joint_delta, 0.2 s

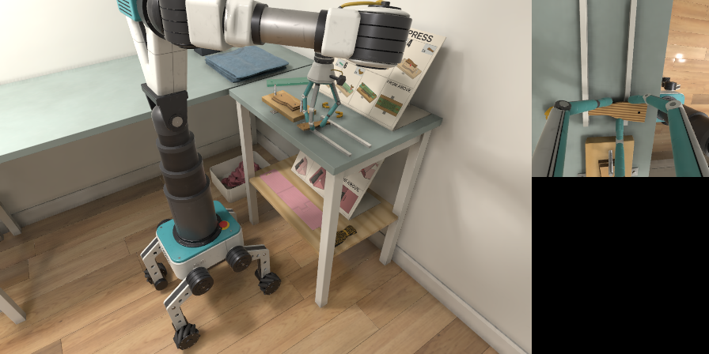R joints 89 58 -104 132 84 -82 -75, 409 -208 818, -13 -2 -99, -86 49 11, 39, tips 0 -24 198, 23 11 198, -25 13 199. Torso joints 326. Base. Camera -246 -922 1382, 41 65 -63, 82 -57 -5

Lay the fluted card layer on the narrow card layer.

R533509526516547471501485t500504499i491498498m513495497 B500500500
